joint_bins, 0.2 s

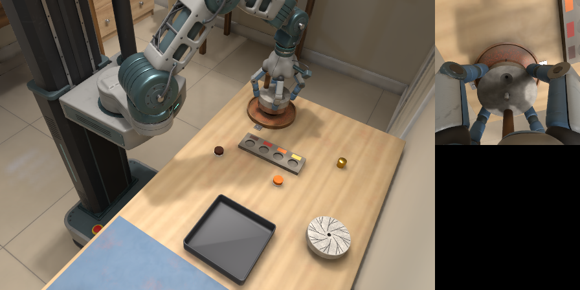R joints 21 -84 34 91 0 54 -143, 409 325 80, 0 0 -100, -90 -44 0, 96, tips 0 -58 157, 57 0 157, 0 57 157, -58 0 158. Torso joints 571. Base. Camera 671 -549 791, -32 60 -74, 86 51 5

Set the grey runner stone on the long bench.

127 129 123 127 128 134 128 129 128 128 128 128 128 128 128 128 128 128 128 128 128 128 128 128
